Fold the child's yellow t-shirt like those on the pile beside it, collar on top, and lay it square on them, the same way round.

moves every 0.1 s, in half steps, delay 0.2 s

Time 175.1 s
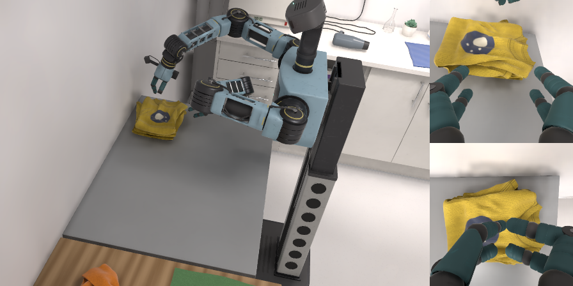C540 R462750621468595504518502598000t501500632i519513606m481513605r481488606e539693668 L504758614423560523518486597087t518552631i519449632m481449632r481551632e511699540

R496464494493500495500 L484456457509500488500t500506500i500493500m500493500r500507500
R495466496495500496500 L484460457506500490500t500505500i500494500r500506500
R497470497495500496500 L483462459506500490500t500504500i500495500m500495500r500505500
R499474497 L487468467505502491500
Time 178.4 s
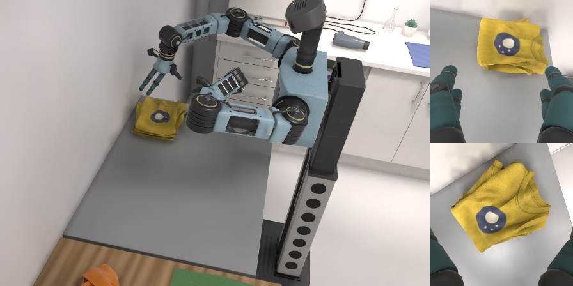C540 R467745620486599502562507578112t519405613i519594613m481595613r481406613e537691664 L502744590439575526516480596112t518566631i519434631m481434631r481566631e509691506

R513512501495538490500e494500489 L508494467495502492500
R511512500498540489500 L508494467495500492500
R508514501498540489500 L510496468495500492500
R509514499500540489500 L508496469493500491500
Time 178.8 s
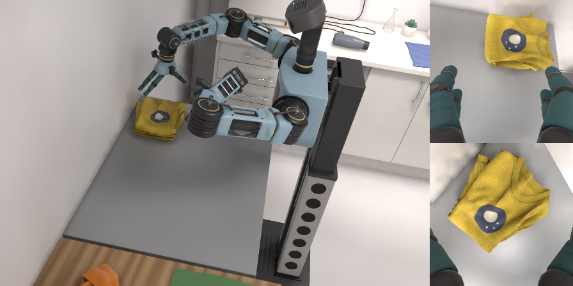C540 R470747620493600501578505562112t519405613i519594613m481595613r481406613e537691663 L503743585443578525517482597112t518566631i519434631m481434631r481566631e510690501

R506514500500542489500 L508494469493502491500
R506514500502542490500 L510494469495502492500
R508516501502542490500 L510494468494502493500
R508516501502540488500 L508494467494500493500
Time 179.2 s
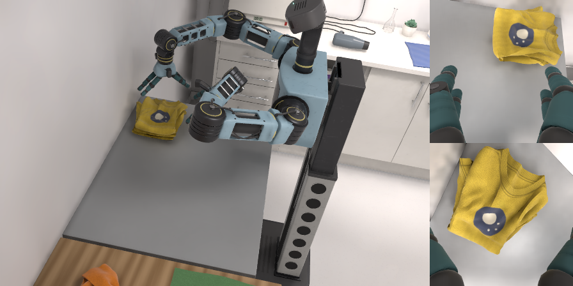C540 R471750620500600502591500542112t519405613i519594613m481595613r481406613e536692661 L504743580447582522517484597112t518566631i519434631m481434631r481566631e512690495

R507516503502540488500 L508494469494500493500
R506516502500542489500 L508494469495500492500
R506518502500542489500 L508494469495502492500
R506518502502542490500 L508494469495502492500
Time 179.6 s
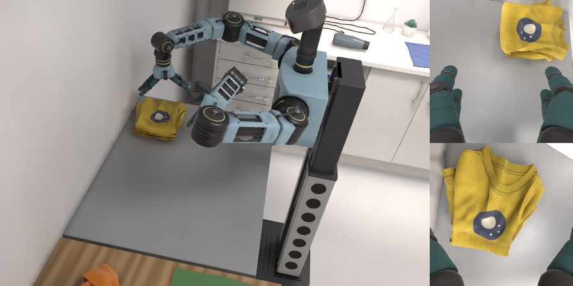C540 R472752621507600502598493520112t519405613i519594613m481595613r481406613e534693659 L506742574450584520517486598112t518566631i519434631m481434631r481566631e514690490

R505518504502542488500 L510494469495502492500
R505516504502542490500 L510496469495502492500
R503516503502540490500 L510496469495500492500
R503516503502536490500 L507496471494500493500
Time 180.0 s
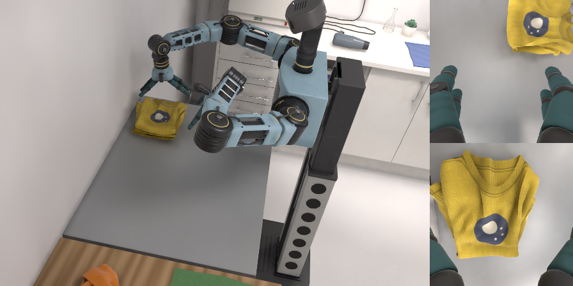C540 R472756621514599500599486495112t519405613i519594613m481595613r481406613e533695656 L507741569455587519517488598112t518566631i519434631m481434631r481566631e516690485

R503514503501532492500 L507496477494500493500
R504512501500526494500 L505496481
R504508501500518496500 L505496487497500497500
hold
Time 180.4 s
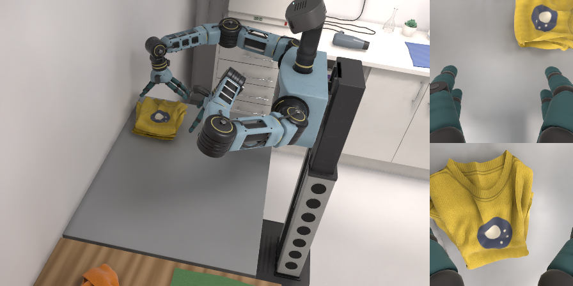C540 R472758621519598498595481475112t519405613i519594613m481595613r481406613e532698654 L508741564459590516517490598112t518566631i519434631m481434631r481566631e518690481

hold
hold
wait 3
R503498503 L503500503
hold
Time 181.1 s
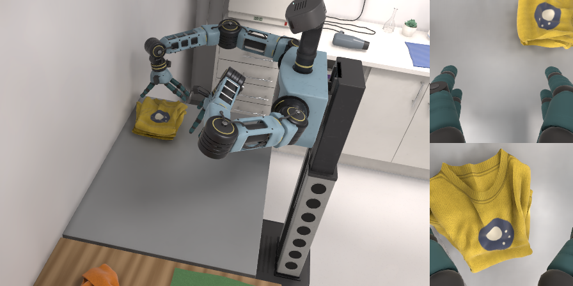C540 R472759621521598496593479469112t519405613i519594613m481595613r481406613e532699654 L508740563460590515517491598112t518566631i519434631m481434631r481566631e519690479

hold
hold
hold
L503498499 B501500500
B506500500
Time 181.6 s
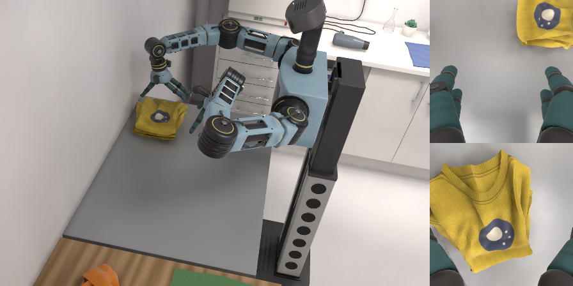C540 R472759622521598496593479469112t519405613i519594613m481595613r481406613e532699654 L508741563460590515517491598112t518566631i519434631m481434631r481566631e519690480

B515500500
B519500500
B514500500
hold
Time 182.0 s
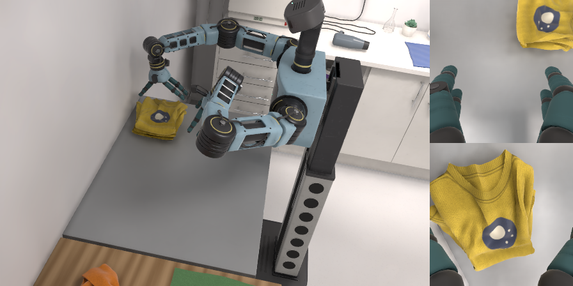C540 R469758622520598496593480469112t519405613i519594613m481595613r481406613e529699654 L505740564459590515517491598112t518566631i519434631m481434631r481566631e516690480

hold
hold
hold
hold
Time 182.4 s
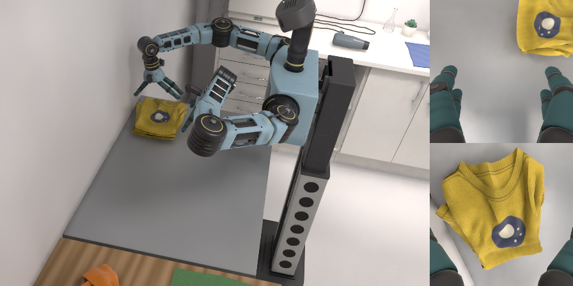C540 R466759623520598496593479469112t519405613i519594613m481595613r481406613e526698655 L502740564459590515517491598112t518566631i519434631m481434631r481566631e513690481

hold
hold
hold
hold
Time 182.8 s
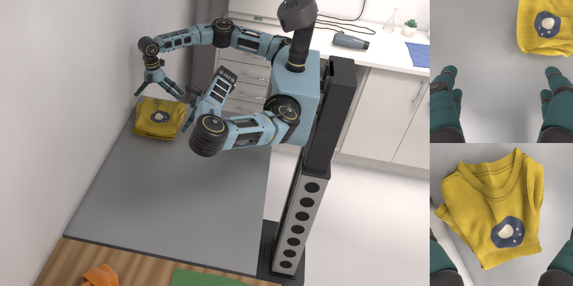C540 R466759623521598496593479469112t519405613i519594613m481595613r481406613e526699655 L502741564460590515517491598112t518566631i519434631m481434631r481566631e513690481

R504500501500496500500
R500502504499492502500
R500504506497488501500
R501504509497484503500
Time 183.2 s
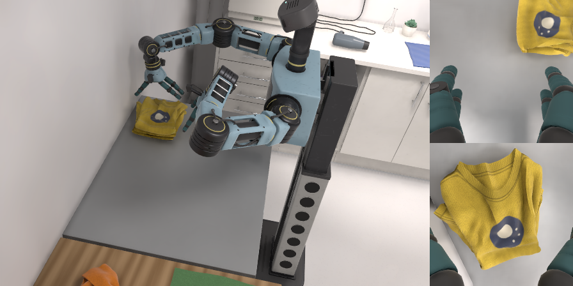C540 R466759623521598496593479470112t519405613i519594613m481595613r481406613e526699655 L502740564459590515517491598112t518566631i519434631m481434631r481566631e513690481

R503508510497478503500
R500512511496476505500
R498518510496474505500
R497520507496474505500
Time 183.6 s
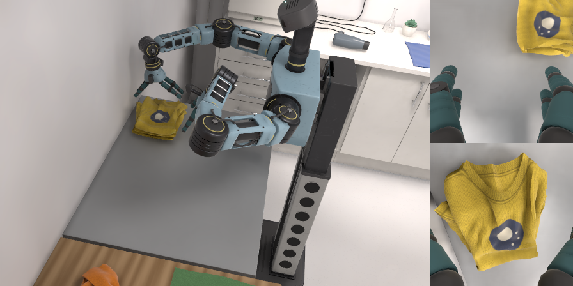C540 R466760624520598497596480480112t519405613i519594613m481595613r481406613e526699656 L502740564460590515517491598112t518566631i519434631m481434631r481566631e513690481

R495524507496474505500
R496528505496476505500
R496534505497484503500
R495538502
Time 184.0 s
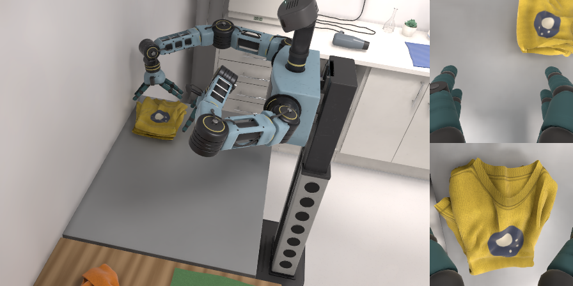C540 R465764626518598497598482495112t519405613i519594613m481595613r481406613e526701656 L502740564460590515517491598112t518566631i519434631m481434631r481566631e513690481

R495538502
R496534500
hold
R502510501
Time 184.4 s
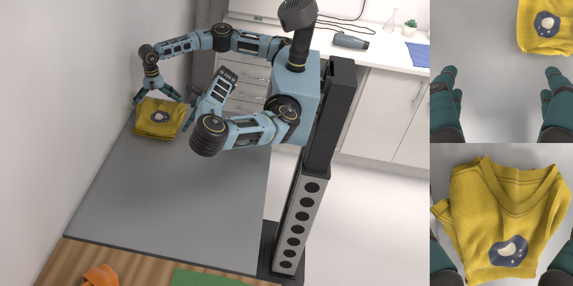C540 R464770626517598497599483500112t519405613i519594613m481595613r481406613e525704655 L502740564460590515517491598112t518566631i519434631m481434631r481566631e513690481

hold
hold
hold
R502500501
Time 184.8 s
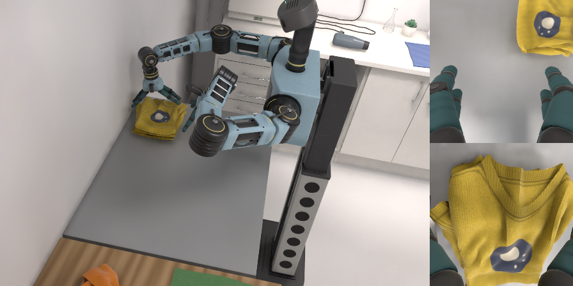C540 R463772626517599497599483500112t519405613i519594613m481595613r481406613e525705654 L502740564460590515517491598112t518566631i519434631m481434631r481566631e513690481

R502504501
R502508501
R502510501
R502512501
R503514499
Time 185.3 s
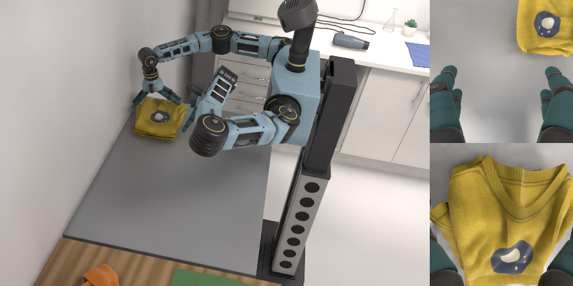C540 R463773626517599497599483500112t519405613i519594613m481595613r481406613e525706654 L502740564460590515517491598112t518566631i519434631m481434631r481566631e513690481

R503514499
R502514501
R502514501
R502512501
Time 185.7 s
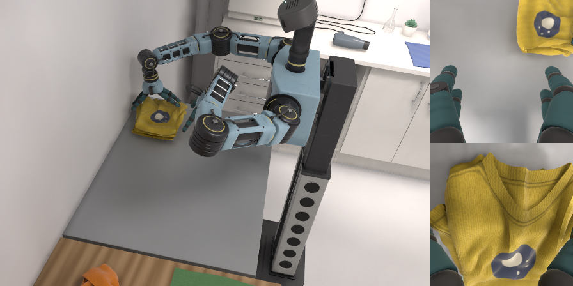C540 R463776626517598497599483500112t519405613i519594613m481595613r481406613e525707653 L502740564460590515517491598112t518566631i519434631m481434631r481566631e513690481

R504510501
R506506500
R511504500
R513502499
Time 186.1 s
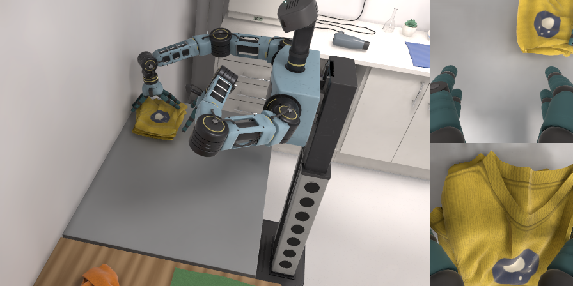C540 R463778626517599497599483500112t519405613i519594613m481595613r481406613e525708652 L502740564460590515517491598112t518566631i519434631m481434631r481566631e513690481

R515500499
R518500498
R517500500
R517500500
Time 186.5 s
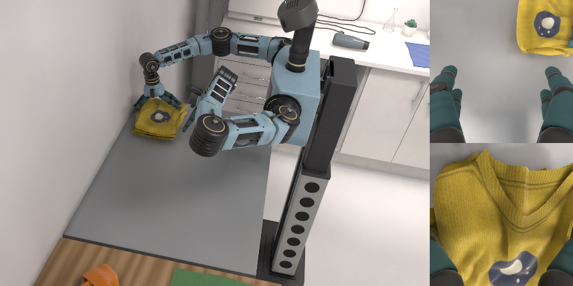C540 R464778626517599497599483500112t519405613i519594613m481595613r481406613e525708654 L502740564460590515517491598112t518566631i519434631m481434631r481566631e513690481

R518498498
R518498498
R518498498
R518498498
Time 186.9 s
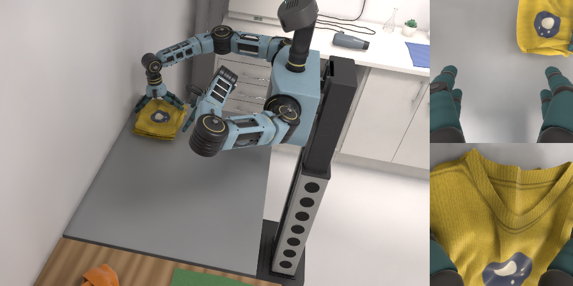C540 R467778626517599497599483500112t519405613i519594613m481595613r481406613e526708657 L502740564460590515517491598112t518566631i519434631m481434631r481566631e513690481

R520498499
R520496499r500500499
R517496500r500500499
R515496499r500501499
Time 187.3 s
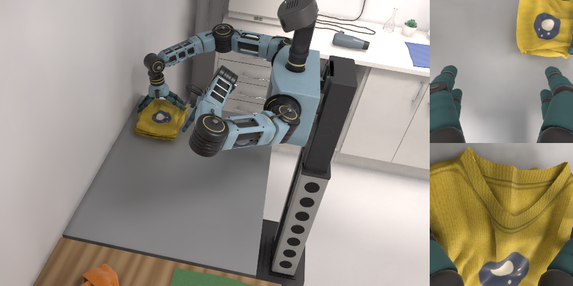C540 R469778625517599497599483500112t519405613i519594613m481595613r481405613e527707660 L502740564460590515517491598112t518566631i519434631m481434631r481566631e513690481

R513496501r500501500
hold
R506498500
Rr500497497
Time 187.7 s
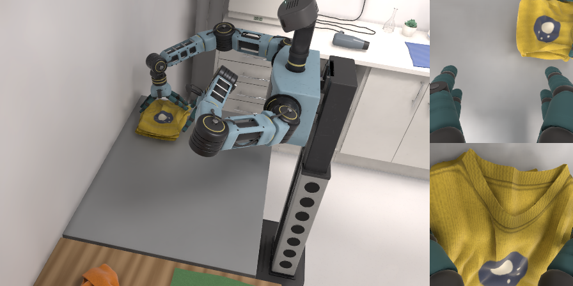C540 R471778625517599497599483500112t519405613i519594613m481595613r481408615e528706662 L502740564460590515517491598112t518566631i519434631m481434631r481566631e513690481

Rr500496496
hold
Rr500495495
hold
R498500499r500494494
R493498502r500494494
R487498501r500496496
R482498502r500497498
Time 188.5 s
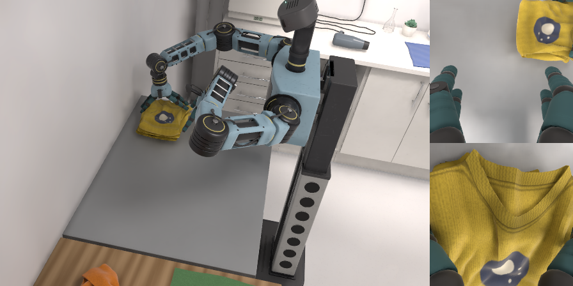C540 R471778625517599497599483500112t519405613i519594613m481595613r481408615e529706663 L502740564460590515517491598112t518566631i519434631m481434631r481566631e513690481

R480498501r500498498
R481496504r500499499
R484494502
R489490502
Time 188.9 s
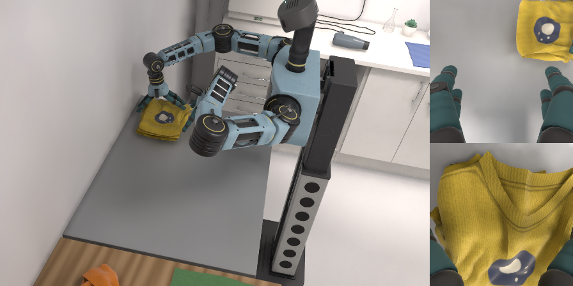C540 R468778626517598497599483500112t519405613i519594613m481595613r481405612e527707660 L502740564460590515517491598112t518566631i519434631m481434631r481566631e513690481

R491478501
R495466502
R497454501
R499448502
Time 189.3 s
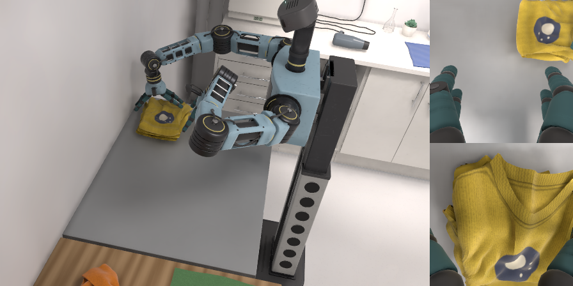C540 R466776626517598497599483500112t519405613i519594613m481595613r481406613e526707657 L502740564460590515517491598112t518566631i519434631m481434631r481566631e513690481

R502448501501502503500
R504448501503504503500
R504448500502504505500
R504448500502504507500
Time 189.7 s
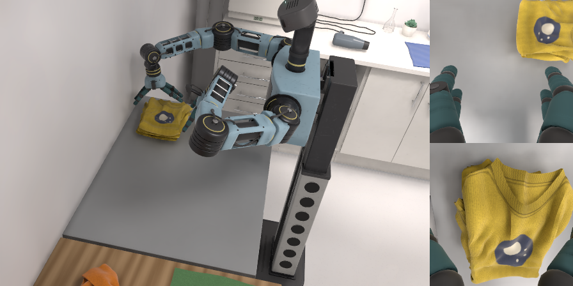C540 R465768626516599497599484500112t519405613i519594613m481595613r481406613e526703658 L502740564460590515517491598112t518566631i519434631m481434631r481566631e513690481

R506448500501504509500
R506448500501504509500
R508446501502504507500
R508446501502504507500
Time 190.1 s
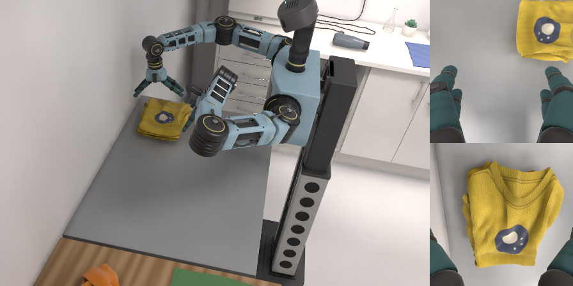C540 R465759626512599498599488497112t519405613i519594613m481595613r481406613e528699660 L502740564460590515517491598112t518566631i519434631m481434631r481566631e513690481

R511444500502504507500
R511442500502504507500
R511442498502504507500
R513440501502504507500
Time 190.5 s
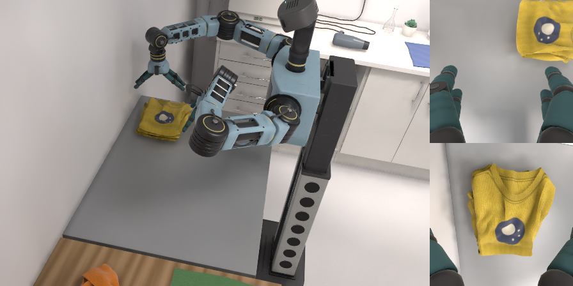C540 R466750626507600499600493495112t519405613i519594613m481595613r481406613e530694664 L502740564460590515517491598112t518566631i519434631m481434631r481566631e513690481

R513444499502504507500
R513446499502504507500
R513456501
R511466500500502504500
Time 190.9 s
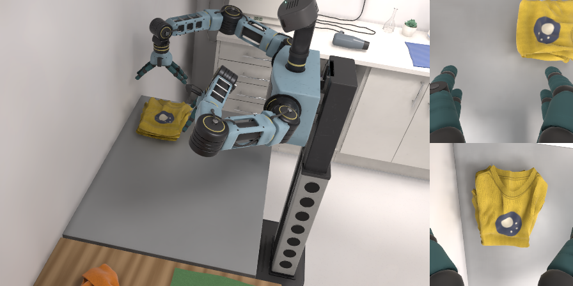C540 R468741626503600499600497492112t519405613i519594613m481595613r481406613e532689666 L502740564460590515517491598112t518566631i519434631m481434631r481566631e513690481

hold
R504490500
hold
hold
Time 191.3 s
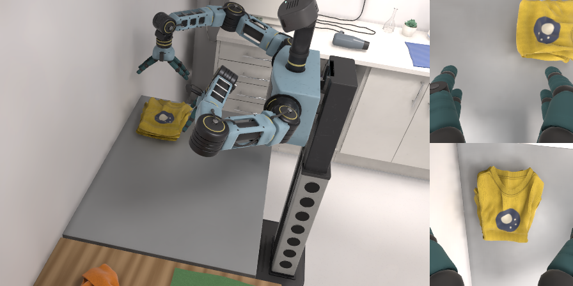C540 R469736626500600500600500491112t519405613i519594613m481595613r481406613e533687668 L502740564460590515517491598112t518566631i519434631m481434631r481566631e513690481

hold
R509500499500506500500e501490498
R517500500502512501500e506494507
R526500499502520501500e510492512
R535502498500526500500
